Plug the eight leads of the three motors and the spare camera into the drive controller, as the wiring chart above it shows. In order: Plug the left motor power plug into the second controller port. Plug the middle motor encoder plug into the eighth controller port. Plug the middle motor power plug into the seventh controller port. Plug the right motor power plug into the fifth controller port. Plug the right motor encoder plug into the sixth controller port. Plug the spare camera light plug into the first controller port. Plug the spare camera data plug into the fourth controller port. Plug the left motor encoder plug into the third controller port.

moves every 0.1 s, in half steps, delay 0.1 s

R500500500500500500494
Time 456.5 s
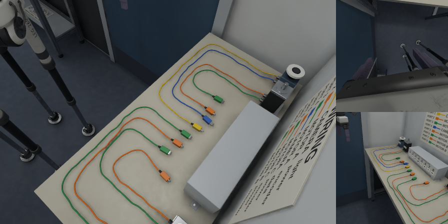C560 R478627439499600501463500407110e396584469

R507504492
R519510479498502499480
R539520458498504496500
R556530440497506493485e559508495
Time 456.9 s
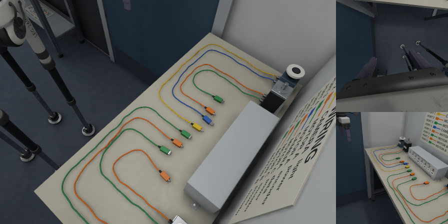C560 R482629434500600500462500407090e400585469

R566536428496510491500e570512492
R572538422494510490485e573516490
R573540420493510489500e577522488
R573540420493512489485e577524483
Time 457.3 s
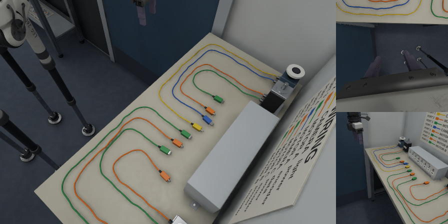C560 R496637419506600496456499410061e415588467

R574538418493514489500e577526480
R574538418491512488484e574528477
R575538421492512486500e571528475
R575538421492512486494e571530470
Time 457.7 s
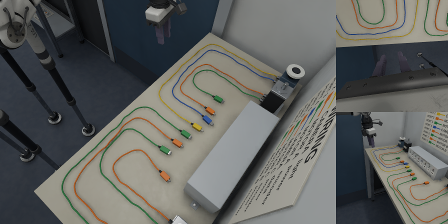C560 R511645402513599490448498415031e431593462

R576538419494512487500e572532466
R574538418494512487500e569532462
R572540422494512487500e566534460
R571542423493512489500e562534458
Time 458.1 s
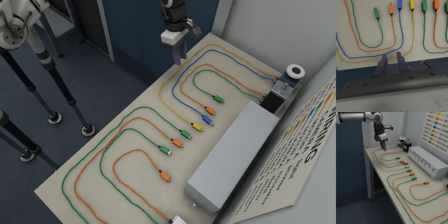C560 R526653385520597484440499420026e446600454

R569546427493510489500e559536456
R565550429494508490500e555538454
R560554433496506491500e552538452
R557558439e549538448
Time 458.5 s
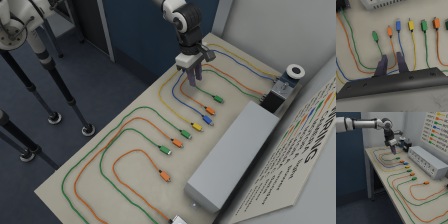C560 R539663370525594478435500424026e458607444

R548552450498502496500e543532451
R536542463
R521524480
R509510493
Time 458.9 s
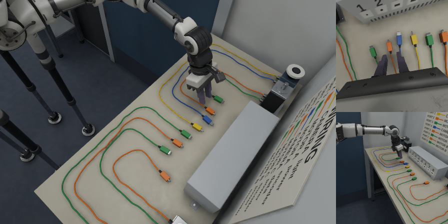C560 R546672362526594477434500425026e464613435

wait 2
R500500500
hold
R501502498
R508512498502502501500
